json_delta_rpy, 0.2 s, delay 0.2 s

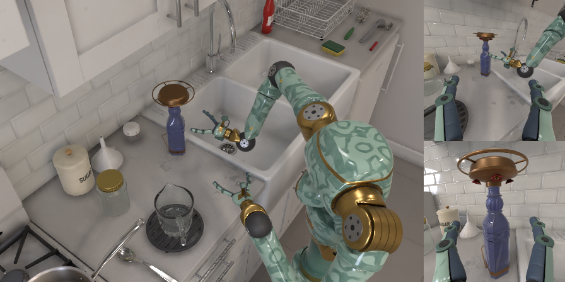R 313 -456 178, 83 -51 20, -53 -85 1, 83, tips 0 -49 96, 0 49 97. L 261 -143 225, 21 -98 -7, -98 -21 0, 83, tips 0 50 96, 0 -49 97. Camera 439 616 1128, -11 -71 -70, -99 15 1

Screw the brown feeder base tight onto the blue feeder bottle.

{"right": {"position": {"x": 0.9, "y": -8.0, "z": -3.8}, "rotation": {"roll": 2.6, "pitch": 5.8, "yaw": 4.5}}}
